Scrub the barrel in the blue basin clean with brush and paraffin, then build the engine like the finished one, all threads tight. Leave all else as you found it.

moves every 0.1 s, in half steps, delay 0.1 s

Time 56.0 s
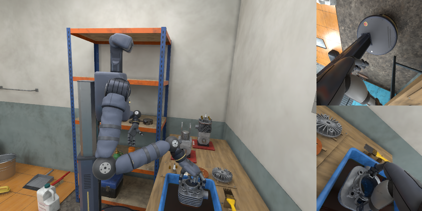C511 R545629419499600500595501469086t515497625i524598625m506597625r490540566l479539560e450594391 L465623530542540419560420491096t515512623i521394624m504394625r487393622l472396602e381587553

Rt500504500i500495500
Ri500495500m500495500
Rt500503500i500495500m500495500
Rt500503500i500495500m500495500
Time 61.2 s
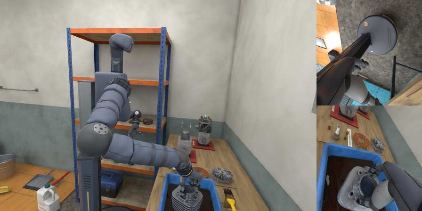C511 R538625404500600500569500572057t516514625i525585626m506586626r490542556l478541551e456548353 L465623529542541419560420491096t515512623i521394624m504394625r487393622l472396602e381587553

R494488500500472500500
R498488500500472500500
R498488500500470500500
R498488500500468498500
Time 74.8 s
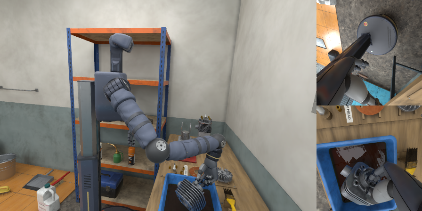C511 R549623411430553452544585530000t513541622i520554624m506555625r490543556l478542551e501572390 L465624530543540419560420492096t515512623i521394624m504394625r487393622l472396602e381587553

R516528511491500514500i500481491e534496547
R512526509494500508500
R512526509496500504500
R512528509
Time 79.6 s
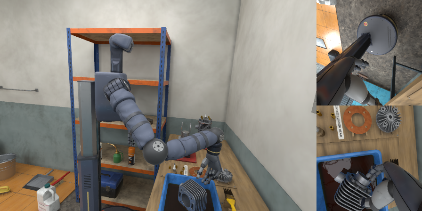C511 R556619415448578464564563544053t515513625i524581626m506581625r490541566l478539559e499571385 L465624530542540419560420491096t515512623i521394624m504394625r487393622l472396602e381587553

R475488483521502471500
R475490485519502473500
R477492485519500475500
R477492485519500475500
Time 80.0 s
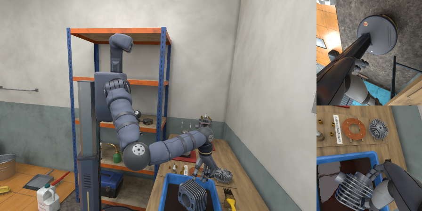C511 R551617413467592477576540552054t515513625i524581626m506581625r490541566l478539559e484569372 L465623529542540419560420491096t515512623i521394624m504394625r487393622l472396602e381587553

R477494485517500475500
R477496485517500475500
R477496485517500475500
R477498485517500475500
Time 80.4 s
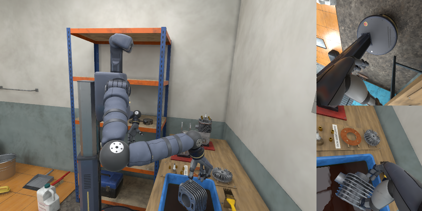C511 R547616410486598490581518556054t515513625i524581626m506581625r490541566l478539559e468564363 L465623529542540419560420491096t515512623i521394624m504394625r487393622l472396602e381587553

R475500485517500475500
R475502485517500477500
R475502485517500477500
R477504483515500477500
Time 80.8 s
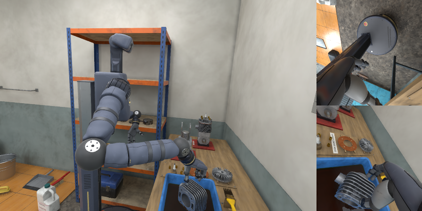C511 R543615407504600503582495557054t515513625i524581626m506581625r490541566l478539559e451563360 L465623529542540419560420491096t515512623i521394624m504394625r487393622l472396602e381587553

R475504483515500477500
R475504485515500477500
R477506485515500477500
R477508483515500477500
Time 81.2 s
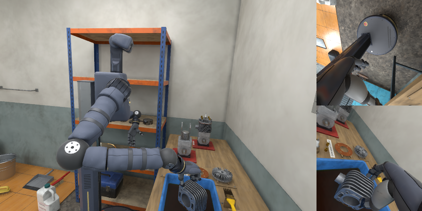C511 R538616404522596515579474555054t515513625i524581626m506581625r490541566l478539559e435565363 L465623529542540419560420491096t515512623i521394624m504394625r487393622l472396602e381587553

R475510483517500477500
R475510483517500475500
R477510483515500475500
R477508485515498475500
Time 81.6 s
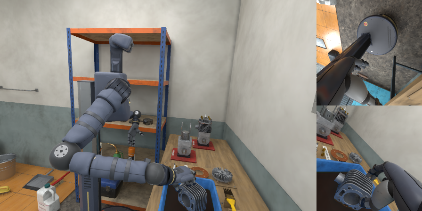C511 R534617400539588527573453549054t515513625i524581626m506581625r490541566l478539559e423573373 L465623529542540419560420491096t515512623i521394624m504394625r487393622l472396602e381587553

R475510485517498475500
R475510485517500475500
R477510483515500477500
R481508487513500481500
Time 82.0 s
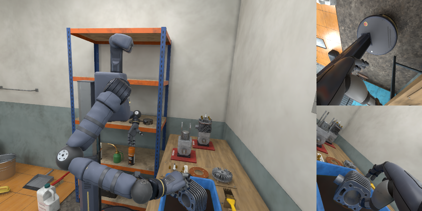C511 R529619397554575537562434542054t515513625i524581626m506581625r490541566l478539559e417583389 L465623530542540419560420491096t515512623i521394624m504394625r487393622l472396602e381587553

R492504494508500490500
R498502498
hold
hold
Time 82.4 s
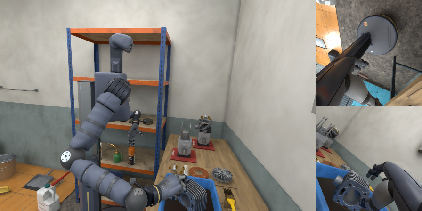C511 R527620396559570541558428539054t515513625i524581626m506581625r490541566l478539559e417587395 L465623530542540419560420491096t515512623i521394624m504394625r487393622l472396602e381587553

hold
hold
R498500502
hold
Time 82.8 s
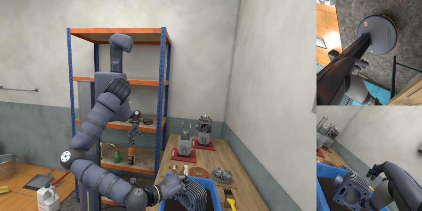C511 R527620396559570540558428539054t515513625i524581626m506581625r490541566l478539559e417587394 L465623530542540419560420491096t515512623i521394624m504394625r487393622l472396602e381587553

hold
hold
R516522509508498490500e525520515
R531542521513498479500e550542536
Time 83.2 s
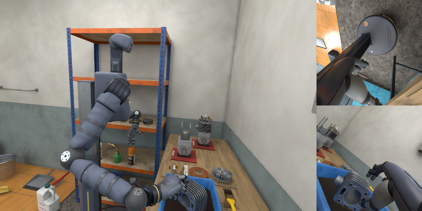C511 R527620396560569541557428539054t515513625i524581626m506581625r490541566l478539559e417587395 L465623530542540419560420491096t515512623i521394624m504394625r487393622l472396602e381587553

R537536526513500479500e550540536
R533522525507500488500e539526524
R529510521e529514513
R527504519e520508505
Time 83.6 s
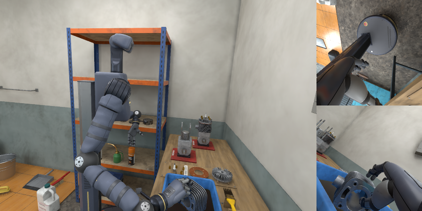C511 R534626401567558546547418533054t515512625i524581626m506581625r490541566l478539559e426594401 L465623530542540419560420491096t515512623i521394624m504394625r487393622l472396602e381587553

R527502519500500500500
R525502517
R514502511
hold
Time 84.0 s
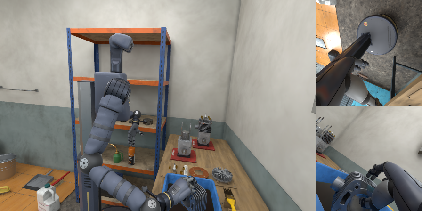C511 R541627406567557547547418533054t515513625i524581626m506581625r490541566l478539559e431596403 L465624529542540419560420491096t515512623i521394624m504394625r487393622l472396602e381587553

R500498500
Rt500505500i500496500m500496500
Rt500506500i500495500m500495500
Rt500506500i500495500m500495500
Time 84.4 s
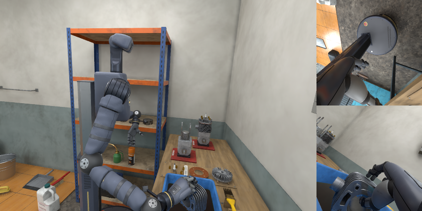C511 R541627406567557547547418533049t515515625i524579626m506579625r490541566l478539559e431596403 L465623529542540419560420491096t515512623i521394624m504394625r487393622l472396602e381587553

Rt500505500i500495500m500495500
Rt500504500i500495500m500495500
Rt500504500i500494500m500495500
Rt500507499i499496499m500496499
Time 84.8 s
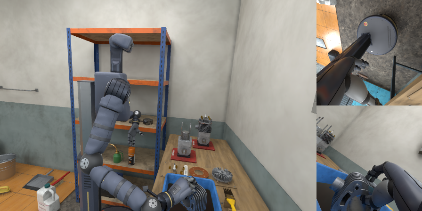C511 R541627406567557547547418533039t515520625i524574626m506574626r490541566l478539559e431596403 L465623530542540419560420491096t515512623i521394624m504394625r487393622l472396602e381587553

Rt502525493i499488497m500488496r500500498l501500498
Rt504540484i498480494m499480492r500500497
Rt505544480i498477493m499476490l501500497
Ri497476492m499474489r500500497
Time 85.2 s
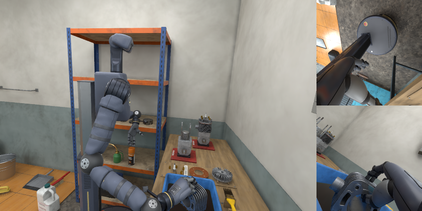C511 R541627406568556547546417533033t516526623i524572625m506574626r490541563l479539558e431597403 L465624529542540419560420491096t515512623i521394624m504394625r487393622l472396602e381587553

R496500496t504538483i497475492m499473489r500500497l500500498
Rt503535485l500500498
Rr500500497l500501498
hold
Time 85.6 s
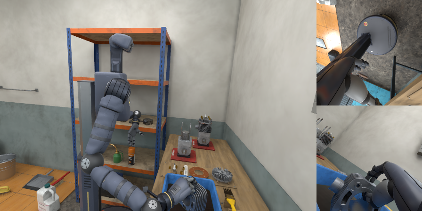C511 R541626406568555547545417532028t516529622i524572625m505573625r490540561l479539555e432597403 L465623530542540419560420492096t515512623i521394624m504394625r487393622l472396602e381587553

Rt504536484r500501497l500501498
hold
R504504502496500506500
R512502507491500516500m500475489r499501499l500501498
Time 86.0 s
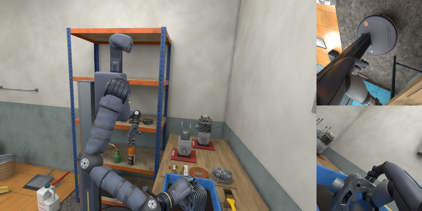C511 R541626406568556547545417532028t516529623i524571625m505572625r491541557l479541553e431597403 L465623530542540419560420491096t515512623i521394624m504394625r487393622l472396602e381587553

R523500513483500527500
R527498517479502531500
R529500519479502533500t503534484r500501499
R529500519479500531500e515460419
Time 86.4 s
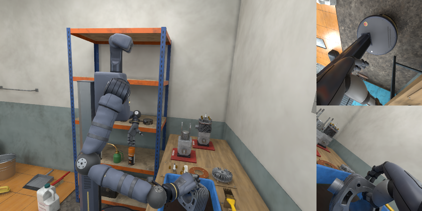C511 R544625408560569541556427539027t516530623i524571625m506572625r490542557l478542551e430594397 L465624530542540419560420492096t515512623i521394624m504394625r487393622l472396602e381587553

R527502517479500529500e526450411
R527500517479500531500e542440406
R527496517479500531500e558432407
R523492515481500527500e563436423
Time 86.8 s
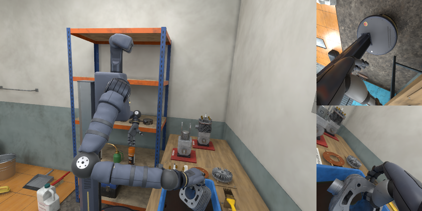C511 R551625412540587528571451549026t516530623i524570625m506571625r490543556l478542551e437584379 L465624530542540419560420492096t515512623i521394624m504394625r487393622l472396602e381587553

R514484509483500525500
R498480498483500525500
R483478487481502527500t504537483i497479493m499478490
R473478481479500527500
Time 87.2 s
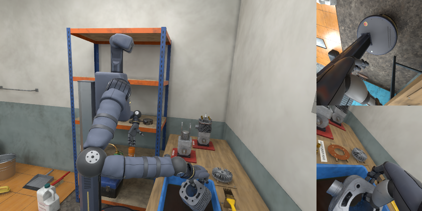C511 R552625413525595519578468554025t515528623i524568624m506569624r490543556l478542551e447573367 L466624529542541419560420491096t515512623i521394624m504394625r487393622l472396602e381587553

R473480479481500527500t505540481i498483494m499483493
R484488489481500527500
R498486502481500527500
R514492511481500527500
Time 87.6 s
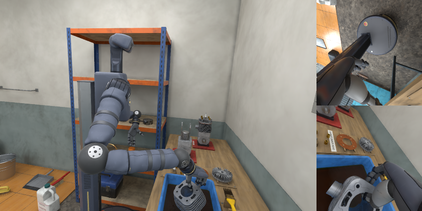C511 R546625409504600504582495556025t515527624i523566624m506566624r490543556l478542551e451567362 L465623529542541419560420491096t515512623i521394624m504394625r487393622l472396602e381587553

R525500517481500527500
R527508521479500529500
R527506521477500531500
R527504523479500531500
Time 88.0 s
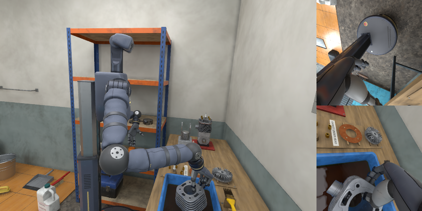C511 R551628411484598490581519555025t516527624i523567624m506567624r490543556l478542551e466569365 L466623529542541419560420491096t515512623i521394624m504394625r487393622l472396602e381587553

R527506523479498529500
R527508521479498527500
R525508519481500527500
R515502515489500518500
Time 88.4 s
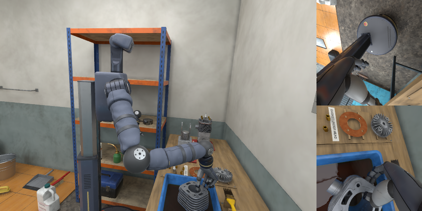C511 R556632415465591476575542551025t516528624i523568625m506568624r490543556l478542551e483574376 L465623529542541419560420491096t515512623i521394624m504394625r487393622l472396602e381587553

hold
hold
R498502500
R498502500
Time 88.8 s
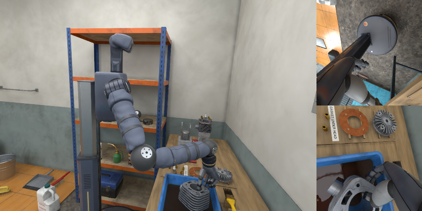C511 R557632416461588474573547550024t516529624i523568625m506568624r490543556l478542551e488575380 L465623529542540419560420491096t515512623i521394624m504394625r487393622l472396602e381587553

hold
R502496502500500500500
hold
hold
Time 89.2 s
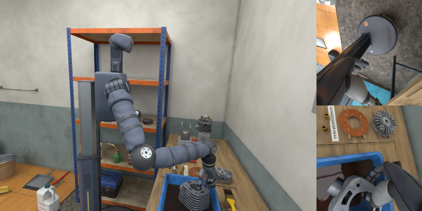C511 R557632416462589474573546551024t516529623i523568625m506568624r490543556l478542551e488575380 L465624529542540419560420491096t515512623i521394624m504394625r487393622l472396602e381587553

R500496502498500502500
R500496502500500500500
hold
R500496502498500502500
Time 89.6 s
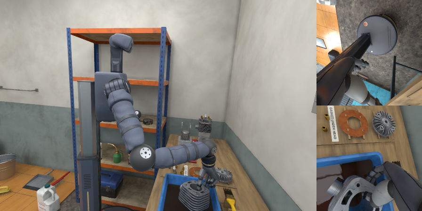C511 R557632416462589475573545551024t516529624i523568625m506568624r490543556l478542551e488575380 L465624529542540419560420491096t515512623i521394624m504394625r487393622l472396602e381587553

hold
R500496502500500500500
hold
R500496500498500502500
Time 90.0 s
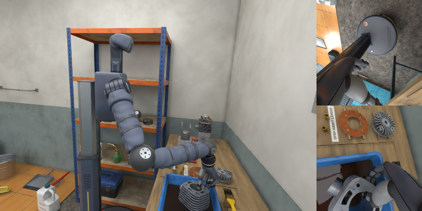C511 R557632416463590475574544551024t516529624i523568625m506568624r490543556l478542551e487575379 L465624529542540419560420491096t515512623i521394624m504394625r487393622l472396602e381587553

hold
hold
R500502500t502523492i499489497m500489496
R498504500496500504500t500502500i500499500m500499500
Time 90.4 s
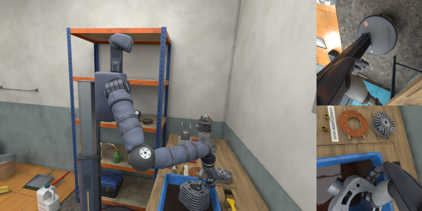C511 R557632416463589475573545551024t516529624i523568625m506568624r490543556l478542551e487575379 L465624529542540419560420491096t515512623i521394624m504394625r487393622l472396602e381587553

R496504498496500506500t500499500i500501500m500502500
Rt500499499i500503500m500503500
R500504502498500502500t501500499i500504500m500505500
Rt501495499i500508500m500507500r500499502l500499501
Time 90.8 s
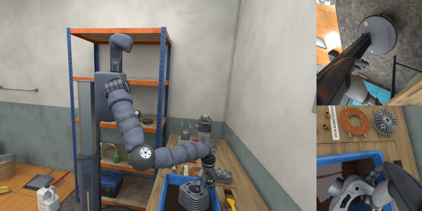C511 R556633415461588474573547550034t515521624i523570625m506570624r490543556l478542551e488575380 L465623529542540419560420491096t515512623i521394624m504394625r487393622l472396602e381587553

Rt500490500i500511501m500510501r500499504l500499504
Rt500490500i501507501m500507501l500499503
Rt500494500r500499506l501499505
Rt500499501l500500503
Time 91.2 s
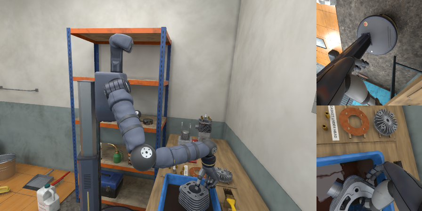C511 R557633416461588473572547550053t515512624i523580626m506580625r490542560l478540554e488575380 L465624530542540419560420492096t515512623i521394624m504394625r487393622l472396602e381587553

Rt500502501r500499505l500500503
Rr500500502
R500498500t500501500r500500502l500500501
Rl501500501
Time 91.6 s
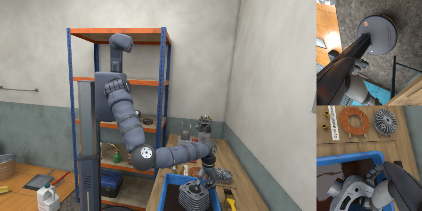C511 R557633416461588473572548550052t515513625i524580626m506580625r490540565l478540558e488575380 L465624530542540419560420491096t515512623i521394624m504394625r487393622l472396602e381587553

hold
hold
R500490500502500498500l500499501
R500470500504500494500
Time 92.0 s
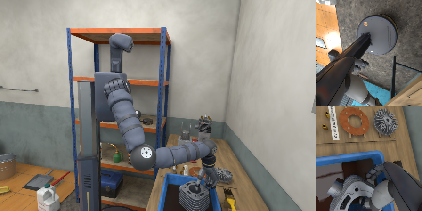C511 R557632416461588473572547550052t515513625i524580626m506580625r490541566l479540558e488575380 L465624529542540419560420491096t515512623i521394624m504394625r487393622l472396602e381587553

R496458498508500490500t500493500i500508500m500508500
R490458494509500486500t500484500i500516500m500516500
R484466491511500484500t500478499i500519500m500522500
R475472487515500479500t500482498i500514499m500518500
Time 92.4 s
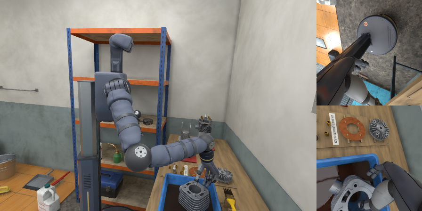C511 R556625415468592478576539552068t515506625i524588626m506588626r490540566l478539559e484572375 L465624530542540419560420492096t515512623i521394624m504394625r487393622l472396602e381587553

R471476485517500475500i500509498
R469476485519500473500i500505499
R469478485519500475500
R469480485517500475500i500501500
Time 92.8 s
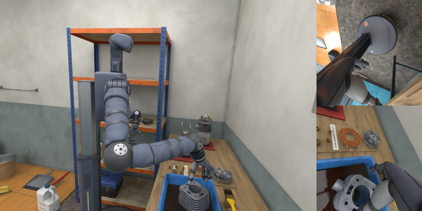C511 R550619412488599491581515556096t515488623i524605624m507606626r490540566l478539559e470567364 L465623529542540419560420491096t515512623i521394624m504394625r487393622l472396602e381587553

R477484487513500479500
R488492493
R498498498502500498500
hold
